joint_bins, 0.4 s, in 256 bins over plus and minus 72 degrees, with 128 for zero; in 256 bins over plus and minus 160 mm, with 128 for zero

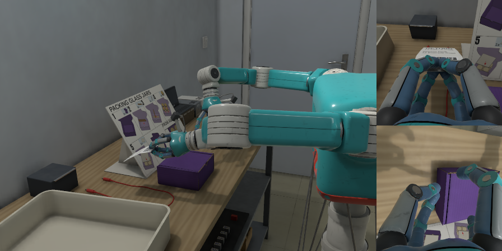R joints 80 47 -60 87 108 -88 12, 479 -126 149, -18 34 -92, 73 67 11, 73, tips 0 -7 123, 39 0 123, 0 79 119, -9 0 124. L joints 93 47 -99 108 10 -71 -113, 624 139 171, 96 -4 -27, 16 -71 68, 1, tips 0 7 123, 7 0 123, 0 -7 123, -8 0 123. Torso joints 414. Base. Camera 224 1072 584, 27 -91 -32, -96 -28 -3

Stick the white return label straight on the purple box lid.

123 140 130 141 136 143 173 146 128 128 128 128 128 128 128 128 128 128 128 128 129 111 130 136 129 107 131 0 128 128 128 128 128 128 128 128 128 128 129 128 128 128 128 128
